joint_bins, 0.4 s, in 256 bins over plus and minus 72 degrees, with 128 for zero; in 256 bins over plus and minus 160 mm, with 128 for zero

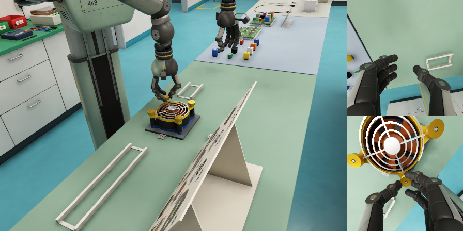R joints 104 -2 -120 105 -59 8 -40, 401 41 78, -3 -3 -100, -58 -82 4, 16, tips 0 -15 144, 23 8 144, 0 18 148, -23 6 144. L joints 130 80 -133 129 -83 4 -128, 370 395 162, -1 -2 -100, 10 -99 2, 34, tips 0 27 145, 23 -25 147, 0 -25 147, -23 -25 146. Torso joints 752. Base. Camera 1149 -475 573, -68 49 -54, 62 78 -8

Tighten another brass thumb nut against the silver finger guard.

124 130 133 126 123 127 158 3 128 128 128 128 128 128 128 128 128 128 128 128 128 128 128 128 128 128 128 68 128 128 128 128 128 128 128 128 128 128 128 128 128 128 128 128
